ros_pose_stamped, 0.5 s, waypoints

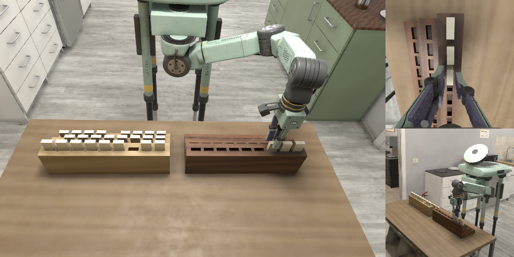R 642 294 149, 0 0 -100, 100 1 0, 18. Base. Camera 1135 -19 742, -67 8 -74, 4 100 7
pose: {position: {x: 0.6416, y: 0.2938, z: 0.1491}, orientation: {x: -0.704, y: -0.710, z: -0.002, w: 0.000}}
gripper: {position: 0.0184}
base: {forward: 0.0000, left: 0.0000, turn_left: 0.000}

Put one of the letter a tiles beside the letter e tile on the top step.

pose: {position: {x: 0.6333, y: 0.2070, z: 0.1945}, orientation: {x: -0.704, y: -0.710, z: -0.002, w: 0.001}}
base: {forward: -0.0001, left: -0.0001, turn_left: 0.000}
